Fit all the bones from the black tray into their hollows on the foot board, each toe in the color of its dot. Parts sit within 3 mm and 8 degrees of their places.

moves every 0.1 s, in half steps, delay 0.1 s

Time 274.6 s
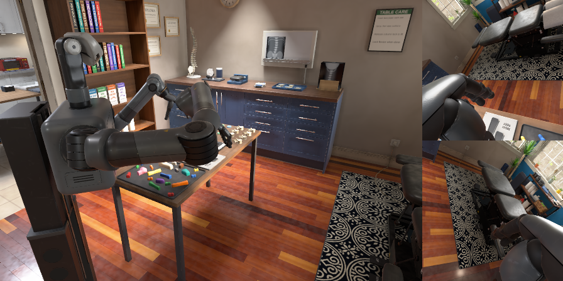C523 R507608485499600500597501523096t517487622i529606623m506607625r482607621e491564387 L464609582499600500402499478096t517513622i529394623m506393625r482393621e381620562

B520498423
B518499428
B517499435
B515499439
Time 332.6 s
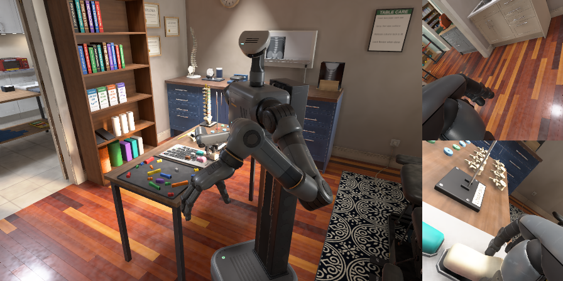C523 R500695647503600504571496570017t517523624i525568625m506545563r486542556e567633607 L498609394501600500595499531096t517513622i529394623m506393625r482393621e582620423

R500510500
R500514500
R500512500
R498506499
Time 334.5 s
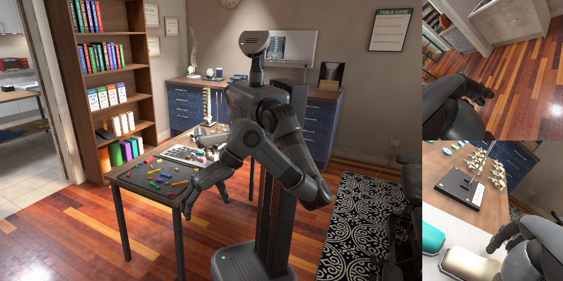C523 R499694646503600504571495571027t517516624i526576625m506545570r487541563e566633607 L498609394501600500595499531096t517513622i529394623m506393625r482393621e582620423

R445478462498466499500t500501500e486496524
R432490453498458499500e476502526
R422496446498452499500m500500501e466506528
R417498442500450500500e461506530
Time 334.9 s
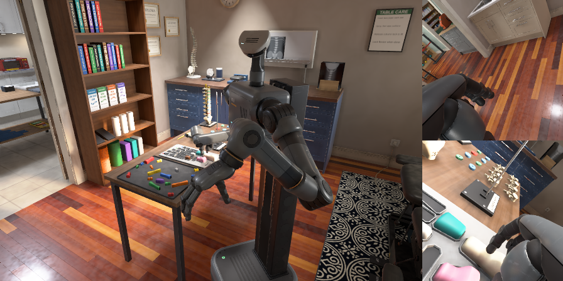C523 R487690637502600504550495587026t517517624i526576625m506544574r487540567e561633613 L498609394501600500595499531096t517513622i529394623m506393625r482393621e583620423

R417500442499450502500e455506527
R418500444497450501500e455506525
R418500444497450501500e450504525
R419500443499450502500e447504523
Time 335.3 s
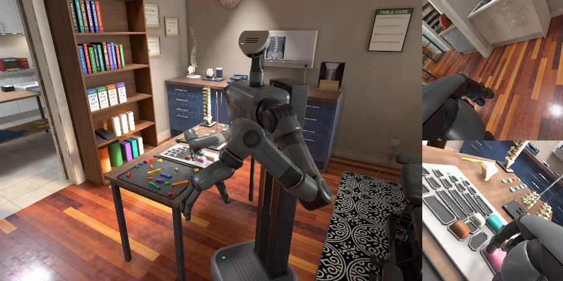C523 R469690624501600504514496599026t517517624i526576625m506544575r487540567e551634619 L498609394501600500595499531096t517513622i529394623m506393625r482393621e582620423

R419502443499450502500e446504520
R424508447499454502500e448502515
R433516454500460500500e453502510
R452524465500470500500
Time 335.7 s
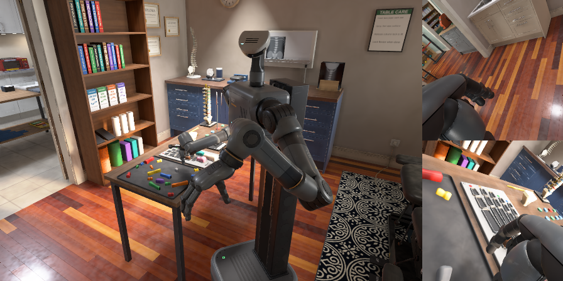C523 R452691613499600504478496598026t517517624i526576625m506544575r487540567e539635622 L498609394501600500595499531096t517513622i529394623m506393625r482393621e583620423

R472528480497482501500
R488518492497492501500
hold
R500500500
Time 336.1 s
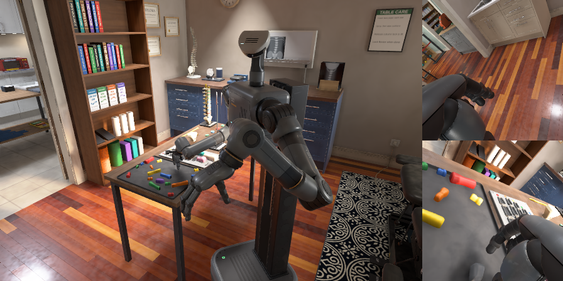C523 R446695609499600503467496594026t517517624i526576625m506544575r487540567e536636622 L498609394501600500595499531096t517513622i529394623m506393625r482393621e583620423

hold
R500502500t500503500i500497500
R502514501499498502500t500505500i499495500
R501526503499496502500i500495500
R501526503500496500500t500504500i500495500
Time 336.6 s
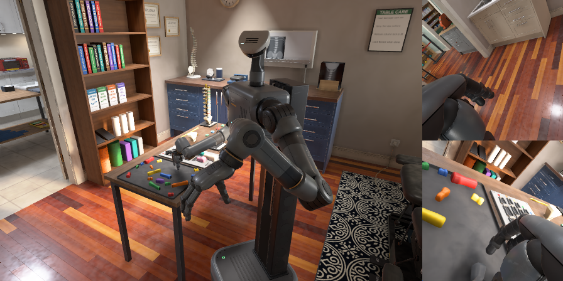C523 R446698609498600503466497594021t517520624i526572625m506544575r487540567e537636622 L498609394501600500595499531096t517513622i529394623m506393625r482393621e583620423

R500520500t500504500i500495500
R500512500t500504500i500494500
Rt500504500i500494500
R500500500t500504500i500494500
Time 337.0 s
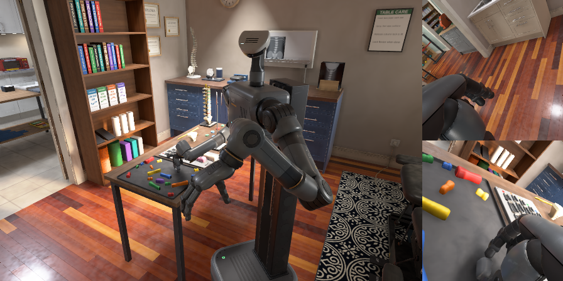C523 R446701609498600503464496593014t517525624i525566625m506544575r487540567e536636621 L498609394501600500595499531096t517513622i529394623m506393625r482393621e583620423

Rt500504500i500494500
Rt501504499i500495498
Rt501509498i499491497m500500497r500500497
Rt501513496i499488495
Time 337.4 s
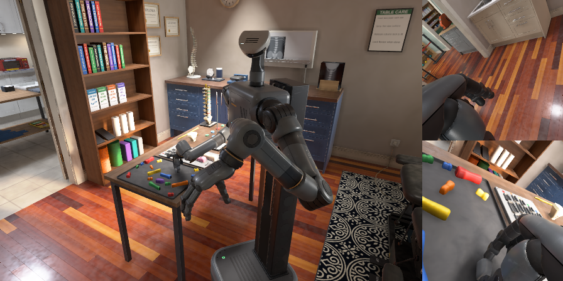C523 R446701609498600503464496593011t517526624i525563625m506544575r487540567e536636621 L498609394501600500595499531096t517513622i529394623m506393625r482393621e583620423

Rm500500497r500500497
R500492500t502514497i499487496m500500497r500500497
R500482500500498500500t503514497m500500497r500500497
R501470503500492500500m500500497r500500497
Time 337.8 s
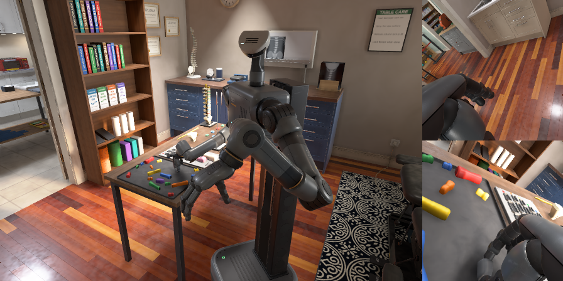C523 R446700609498600503464497593010t515527623i525562625m506544571r487540562e537636622 L498609394501600500595499531096t517513622i529394623m506393625r482393621e583620423

R503462508500486500500e510478529
R506460514501470498500m500500497r500500497
R508466520501456498500
R509474527499442497500
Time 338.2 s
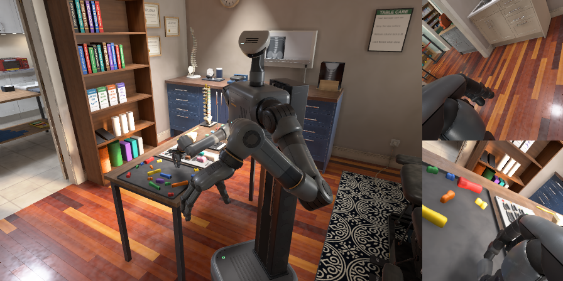C523 R447692611498600503449496586010t515527623i525562625m506544567r487540559e541628631 L498609394501600500595499531096t517513622i529394623m506393625r482393621e583620423

R512484530499432497500t504513497m500500497r500501499e535408575
R514492531499428497500e527398571
R515496529499426497500e517396560
R513498529499426497500m500501499r500501499e507398550
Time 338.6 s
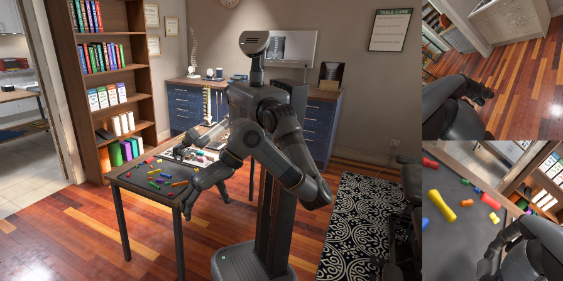C523 R450689617499600502414498550010t516527623i525562625m506544564r487541558e547607645 L498609394501600500595499531096t517513622i529394623m506393625r482393621e582620423

R512500530499428497500e495402542
R513500533498428499500e481406535
R513500533498426499500
R513500533498428499500
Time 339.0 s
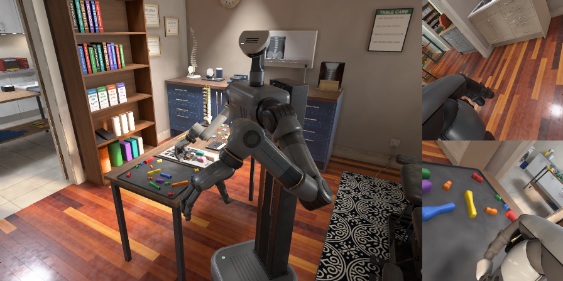C523 R453689624500600501400500498010t516527623i525562625m506545563r487542557e543587653 L498609394501600500595499531096t517513622i529394623m506393625r482393621e582620423

R513500533499428497500
R513500533499428497500
R511500532496428498500
R511500532496428498500
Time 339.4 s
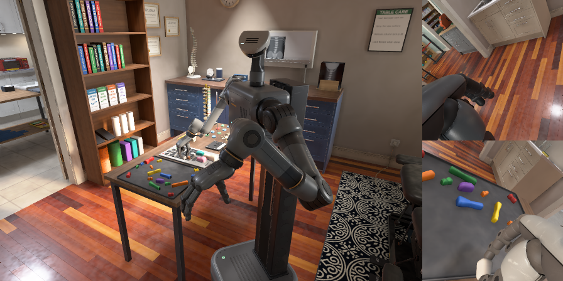C523 R456689630501600501416501446010t516527623i525562625m506545563r487542557e531576655 L498609394501600500595499531096t517513622i529394623m506393625r482393621e582620423

R512500530498428499500
R512500530498428499500
R514498531497428496500
R513498533497426496500
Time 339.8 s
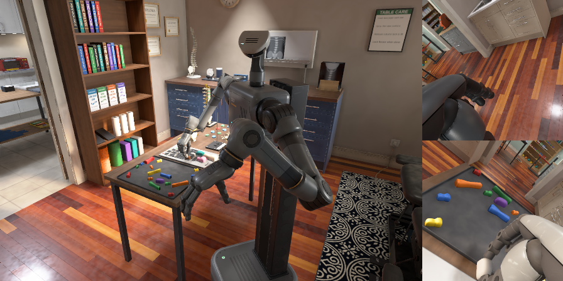C523 R459689637501600500457500410010t516527623i525562625m506545563r487542557e520575654 L498609394501600500595499531096t517513622i529394623m506393625r482393621e582620423

R514500531499428497500
R515502529498428499500
R515502529496428498500
R513502529497428496500
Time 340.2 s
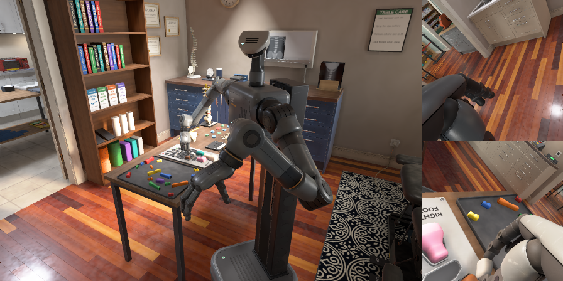C523 R462689644502600499510498401010t517527623i525562625m506545563r487542557e512582653 L498609394501600500595499531096t517513622i529394623m506393625r482393621e582620423

R513506529499428497500
R512512526498432499500
R510520520498442499500
R506530514498458499500
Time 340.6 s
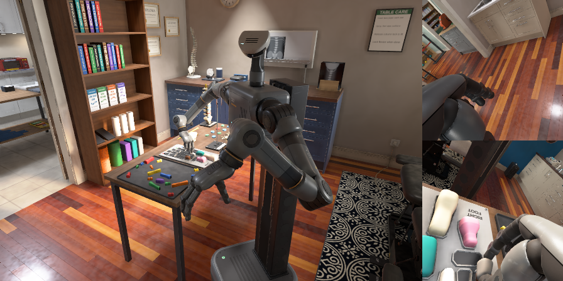C523 R464691651503600498558496418010t517527623i525562625m506545563r487542557e506588650 L498609394501600500595499531096t517513622i529394623m506393625r482393621e582620423

R505534507498474499500
R504522502500488500500
R500508500
hold
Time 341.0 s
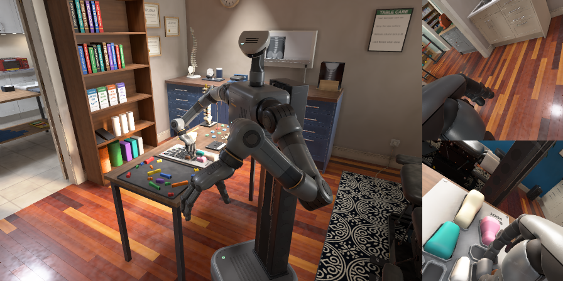C523 R465696652504600498571496430010t517527623i525562625m506545563r487542557e504593648 L498609394501600500595499531096t517513622i529394623m506393625r482393621e582620423

hold
R501508498500498500500
R503516499500496500500
R503518499500496500500
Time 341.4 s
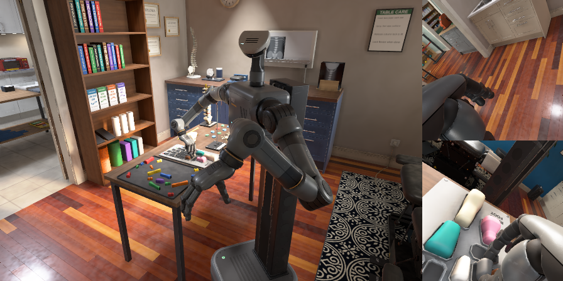C523 R465697652504600498572496430010t517527623i525562625m506545563r487542557e503594648 L498609394501600500595499531096t517513622i529394623m506393625r482393621e582620423

R500514500
R500510500
R500508500
hold
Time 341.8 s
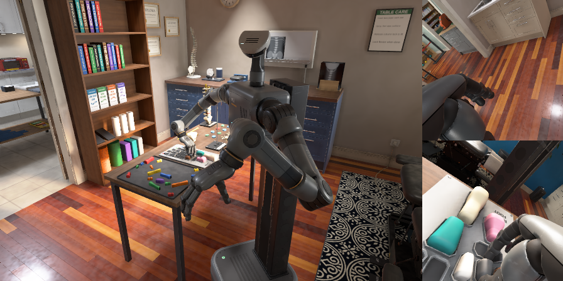C523 R465699652504600498572496431011t516526624i525561625m506545563r487542557e503596647 L498609394501600500595499531096t517513622i529394623m506393625r482393621e582620423

hold
Rt502511498i499490497r500501500
R501500498t501504499i500497499
Rt500499500i500501500r500499500
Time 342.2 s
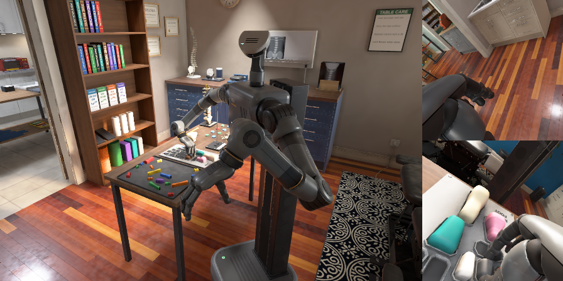C523 R465699652504600498572496431011t516526624i525562625m506545563r486542557e503596647 L498609394501600500595499531096t517513622i529394623m506393625r482393621e582620423

Rt500499500i500501500r500499500
Rt500498500i500502500
R502498501t500498500i500502500
R500492500t501495500i501507500m500500502r500500502
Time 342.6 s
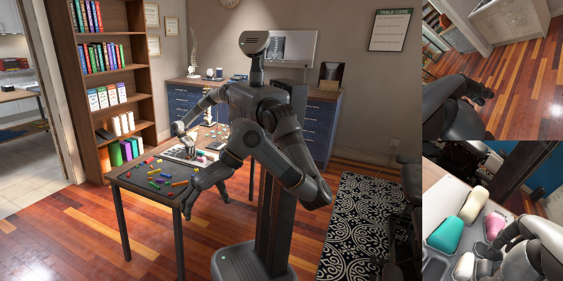C523 R466699652504600498572496431015t516523624i525564625m506545563r487542557e503596647 L498609394501600500595499531096t517513622i529394623m506393625r482393621e582620423

R499482497t501493500i501508500m500499506r500499505
R498472486500498500500t500496500m500498507r500499505
R495466469500494500500t499500500m500499507r500499506
R489470441500490500500t500502500m500500505r500500505
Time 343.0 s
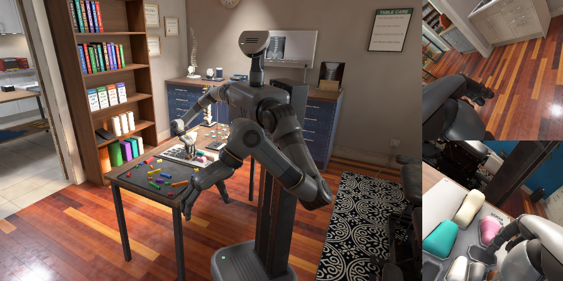C523 R465694649504600498574496433023t517518624i526572625m506543571r487540562e504590649 L498609394501600500595499531096t517513622i529394623m506393625r482393621e582620423

R484478414500484500500m500501504r500500504
R480488395498482499500
R478496380498480499500
R478500376500478500500
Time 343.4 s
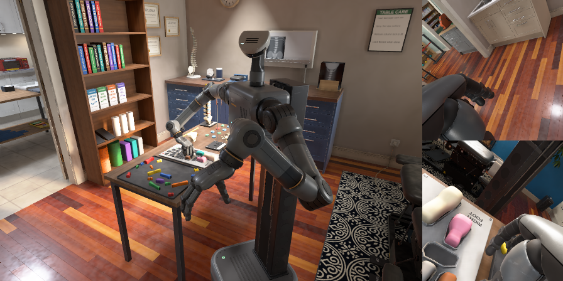C523 R461691627504600498582496443022t517520624i526572625m506544574r487540566e500588648 L498609394501600500595499531096t517513622i529394623m506393625r482393621e582620423

R477500375500478500500
R478500373500478500500
R478500376500478500500
R478500376498478499500
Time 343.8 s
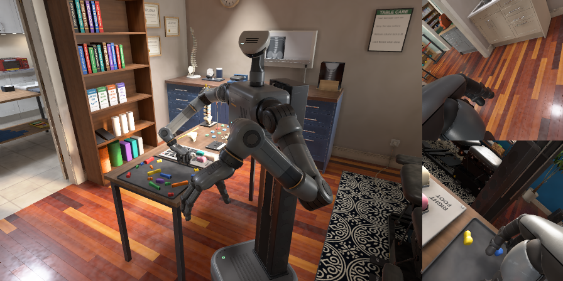C523 R456691600504600499591496458022t517520624i526572625m506544574r487540566e492596642 L498609394501600500595499531096t517513622i529394623m506393625r482393621e582620423

R478500376498478499500
R477498375500478500500
R477498375500478500500
R479500374500478500500
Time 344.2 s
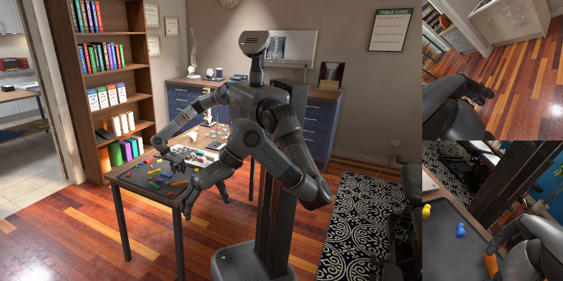C523 R451691573504600500596496474022t517520624i526572625m506544574r487540566e480607628 L498609394501600500595499531096t517513622i529394623m506393625r482393621e582620423

R479502379500478500500
R480504386499480502500
R483508398499482502500
R488518425500488500500
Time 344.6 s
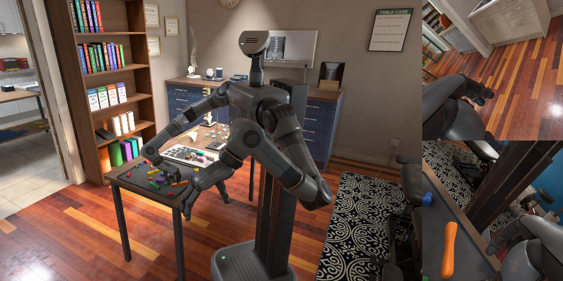C523 R447692548504600501599496489022t517520624i526572625m506544574r487540566e469613607 L498609394501600500595499531096t517513622i529394623m506393625r482393621e582620423

R492526454500492500500
R496518480
R498506495
hold
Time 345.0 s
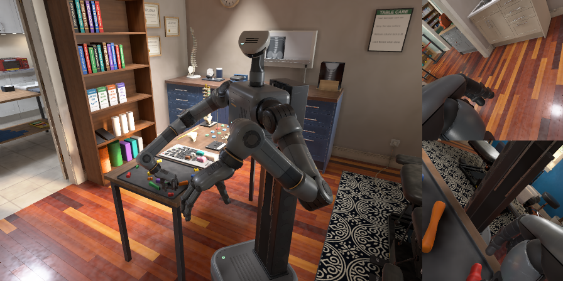C523 R446696541504600501600496493022t517520624i526572625m506544574r487540566e468615599 L498609394501600500595499531096t517513622i529394623m506393625r482393621e583620423

hold
R502514501
R503528504
R503530504
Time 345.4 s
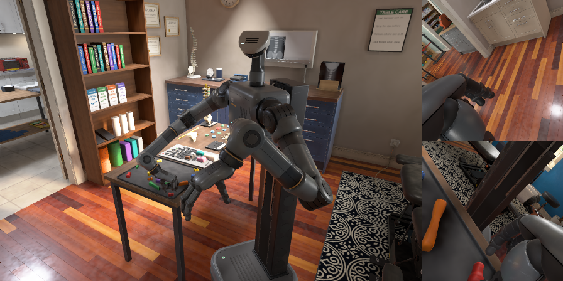C523 R446699542504600501600496493022t517520624i526572625m506544574r487540566e468616599 L498609394501600500595499531096t517513622i529394623m506393625r482393621e582620423

R502522501
hold
hold
R500500500
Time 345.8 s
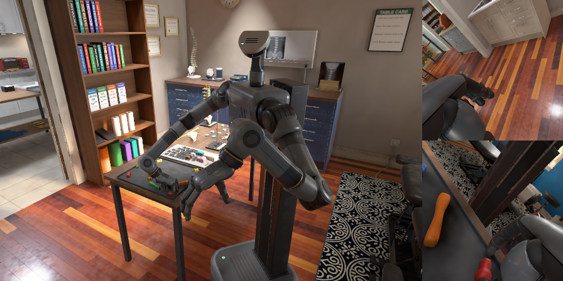C523 R446702542504600501600496493022t517520624i526572625m506544574r487540566e468617597 L498609394501600500595499531096t517513622i529394623m506393625r482393621e582620423

hold
Rt500503500i500496500
Rt500505500i500494500
R499500497t500505500
Rt500505500i500494500
Rt500502499i500497499
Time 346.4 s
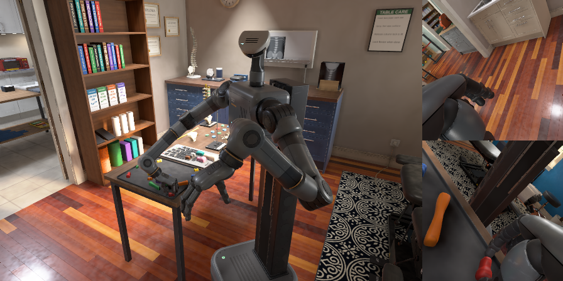C523 R446702542504600501600496493016t517524624i525568625m506544574r487540566e468617597 L498609394501600500595499531096t517513622i529394623m506393625r482393621e582620423

Rt500505499i499493498m500500499r500500499
Rt501509498i499490497m500500497r500500497
R500492500t501511498i499490497
R499482502t502512497i499490497m500500497r500500497
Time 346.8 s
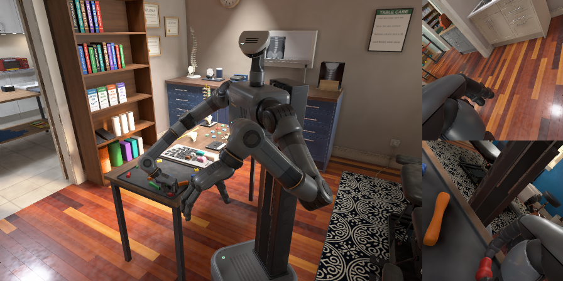C523 R446702542504600501600496493014t516524624i525566625m506544573r487540564e468617597 L498609394501600500595499531096t517513622i529394623m506393625r482393621e582620423

R497470510499508502500m500500497r500500497
R497464521500516500500t502511498i499490497m500500497
R494468539500532500500m500500497r500500497
R491478556502546501500e532494571
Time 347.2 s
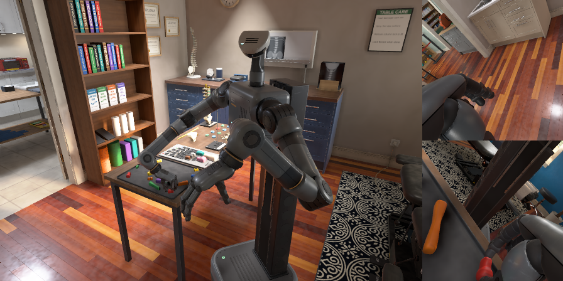C523 R446695544504600500599496484014t516525623i525566625m506544569r487540561e470614606 L498609394501600500595499531096t517513622i529394623m506393625r482393621e583620423

R485488571502558501500m500500497r500501497
R484496579502566501500
R484498583502570501500
R484500583502570501500t503511498m500500497r500501499
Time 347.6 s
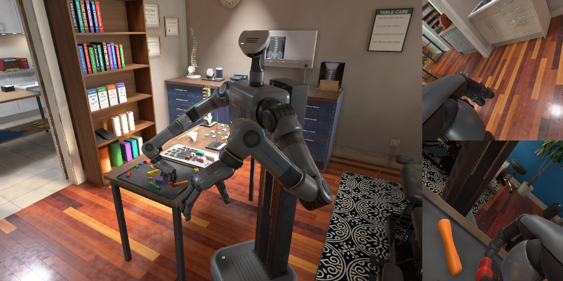C523 R442693560503600501582498442014t516525623i525566625m506544566r487541558e480612623 L498609394501600500595499531096t517513622i529394623m506393625r482393621e583620423

R484500583501570503500
R485500582501570503500
R485500582501570503500
R485502582501570503500
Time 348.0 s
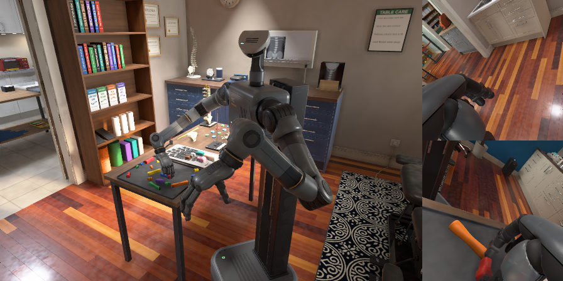C523 R439693578502600501540500409014t517525624i525566625m506544563r487542557e493607638 L498609394501600500595499531096t517513622i529394623m506393625r482393621e583620423

R485500582501568503500
R484500583501570503500
R485500582501570503500
R485502582501570503500
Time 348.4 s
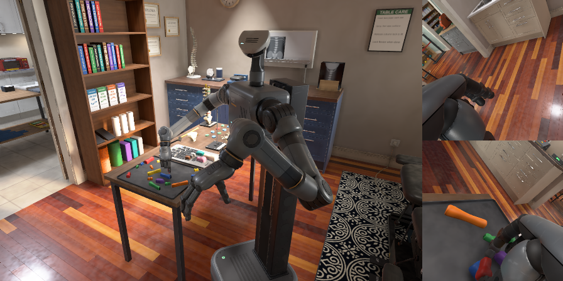C523 R435693596501600501489501401014t517525624i525566625m506544563r487542557e505601646 L498609394501600500595499531096t517513622i529394623m506393625r482393621e583620423

R485502582501568503500
R484502583501568503500
R485500582501570503500
R485500580501570503500
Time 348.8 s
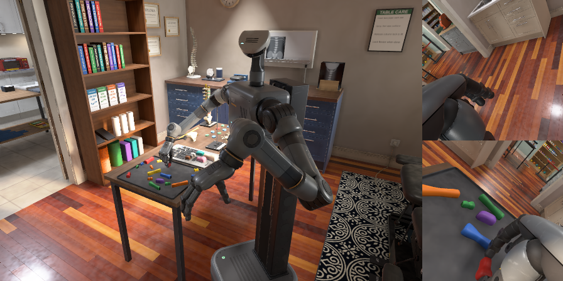C523 R431693614501600501440501420014t517525624i525566625m506544563r487542557e514596650 L498609394501600500595499531096t517513622i529394623m506393625r482393621e583620423

R484500579501570503500
R485502582501570503500
R483502581501568503500
R484502579501568503500
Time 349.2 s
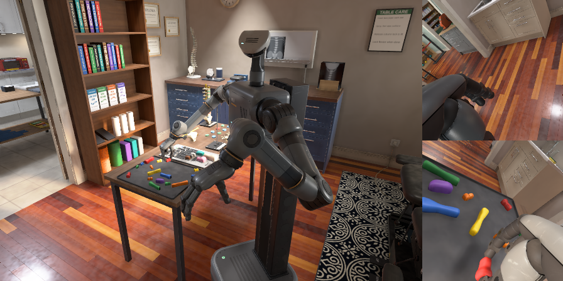C523 R428693632500600501408500462014t517525624i525566625m506544563r487542557e517590652 L498609394501600500595499531096t517513622i529394623m506393625r482393621e583620423

R482500578499568502500
R482502578499570502500
R481500580501570503500
R482498582501568503500
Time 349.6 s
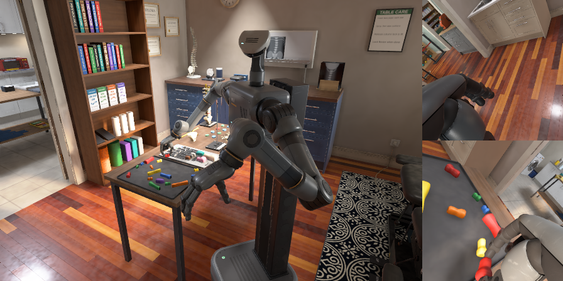C523 R424693649499600500401499513014t517525624i525566625m506544563r487542557e507580651 L498609394501600500595499531096t517513622i529394623m506393625r482393621e583620423

R485500580501566503500
R490506571501558503500
R493514550502544501500e476512490
R497522530500528500500e479522492
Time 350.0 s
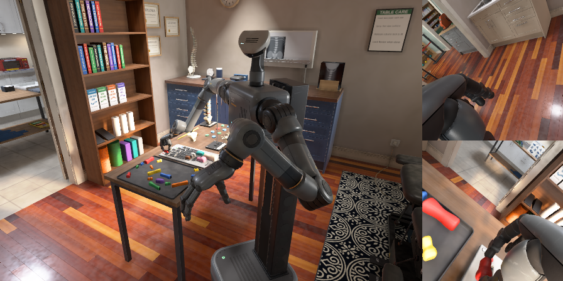C523 R421694666497600501417497556014t517525624i525566625m506544563r487542557e501579649 L498609394501600500595499531096t517513622i529394623m506393625r482393621e583620423

R497516512500512500500
hold
R498500499
hold
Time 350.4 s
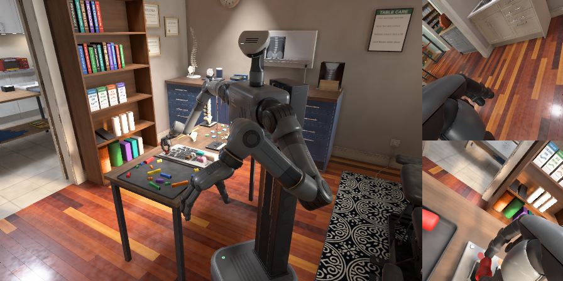C523 R421697668498600501423497563014t517525624i525566625m506544563r487542557e500581649 L498609394501600500595499531096t517513622i529394623m506393625r482393621e582620423

hold
Re510506503
Re523520507
Re530526508
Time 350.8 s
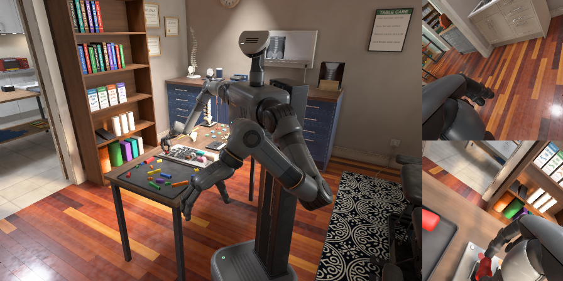C523 R420697668498600501422497563014t517525624i525566625m506544563r487542557e502583649 L498609394501600500595499531096t517513622i529394623m506393625r482393621e583620423

Re532530507
Re533532505
Re534538503
Re539544501
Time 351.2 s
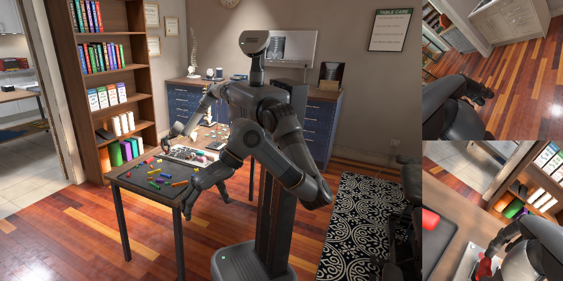C523 R421697668498600501422497563014t517525624i525566625m506544563r487542557e509590651 L498609394501600500595499531096t517513622i529394623m506393625r482393621e583620423

Re539550497
Re539554493
Re540560486
Re538564481
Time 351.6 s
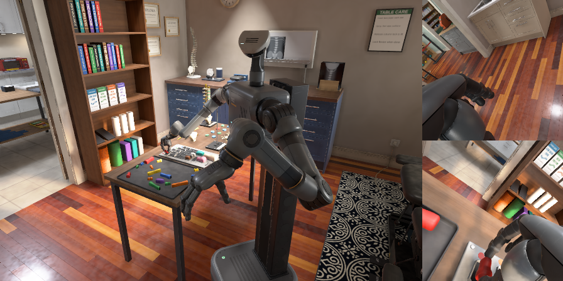C523 R421697668498600501422498563014t517525624i525566625m506544563r487542557e518602649 L498609394501600500595499531096t517513622i529394623m506393625r482393621e583620423

R500500500e536568473
Re530570466
R500500500502502501500e525570459
R500500500e519570452
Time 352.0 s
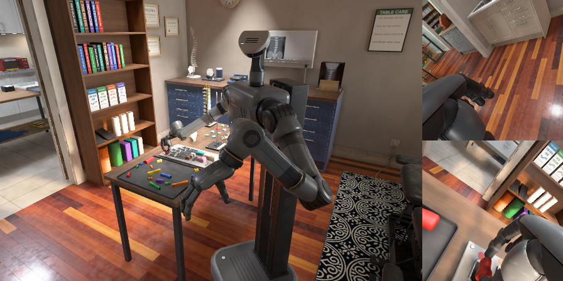C523 R420696668498600501422497563014t517525624i525566625m506544563r487542557e524616642 L498609394501600500595499531096t517513622i529394623m506393625r482393621e583620423

Re512570444
Re504568437
Re497562434
R500502500e490558430
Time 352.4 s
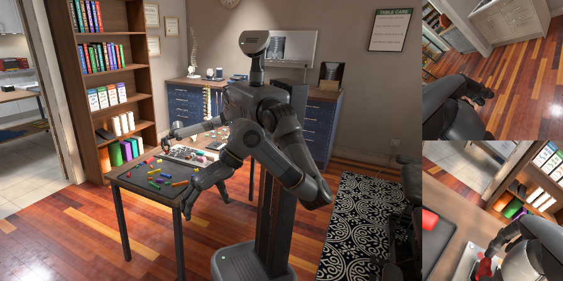C523 R420696668497600501423497563014t517525624i525566625m506544563r487542557e526631629 L498609394501600500595499531096t517513622i529394623m506393625r482393621e583620423

Re481552426
R501500498e473546424
R501500498501500498500e472534435
Re482518464
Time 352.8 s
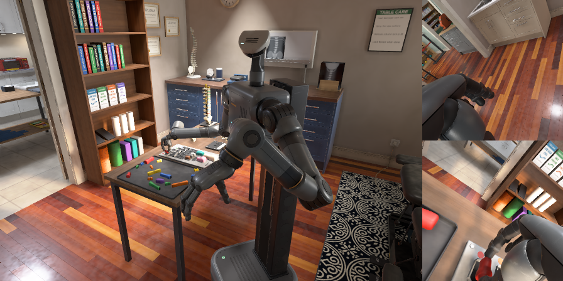C523 R421697668497600501423497563014t517525624i525566625m506544563r487542557e521640614 L498609394501600500595499531096t517513622i529394623m506393625r482393621e583620423

R500500500
hold
hold
hold
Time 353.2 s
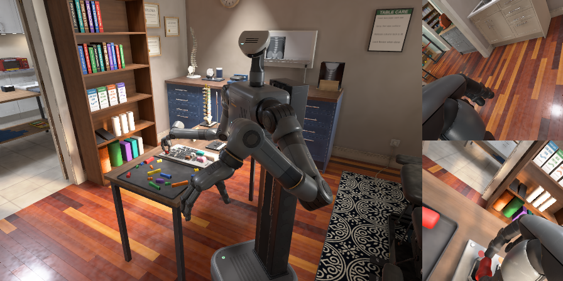C523 R421697668498600502423497563014t517525624i525566625m506544563r487542557e520641612 L498609394501600500595499531096t517513622i529394623m506393625r482393621e582620423

R496500500501498503500
R493504501501496503500
R496508500
R500510500
